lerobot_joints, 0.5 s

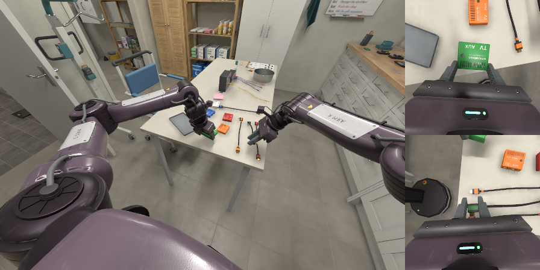R joints 100 -4 -130 43 -36 58 57, 622 74 106, -15 48 -87, 96 29 0, 25. L joints 73 59 -72 99 -75 -19 -63, 565 282 88, 37 -5 -93, -13 -99 0, 69. Torso joints 727. Camera 127 44 590, 60 36 -71, 51 -86 0
{"right_j1.pos": 100.2, "right_j2.pos": -4.2, "right_j3.pos": -129.8, "right_j4.pos": 43.0, "right_j5.pos": -36.1, "right_j6.pos": 57.7, "right_j7.pos": 57.4, "right_grip.pos": 23, "left_j1.pos": 72.9, "left_j2.pos": 59.5, "left_j3.pos": -71.7, "left_j4.pos": 99.4, "left_j5.pos": -75.0, "left_j6.pos": -18.8, "left_j7.pos": -63.0, "left_grip.pos": 63, "t1.pos": 726.8}

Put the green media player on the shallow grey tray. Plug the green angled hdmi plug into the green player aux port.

{"right_j1.pos": 103.9, "right_j2.pos": -2.7, "right_j3.pos": -128.2, "right_j4.pos": 45.3, "right_j5.pos": -36.7, "right_j6.pos": 58.9, "right_j7.pos": 59.4, "right_grip.pos": 0, "left_j1.pos": 72.4, "left_j2.pos": 63.0, "left_j3.pos": -69.2, "left_j4.pos": 102.5, "left_j5.pos": -72.1, "left_j6.pos": -15.4, "left_j7.pos": -64.0, "left_grip.pos": 54, "t1.pos": 726.5}
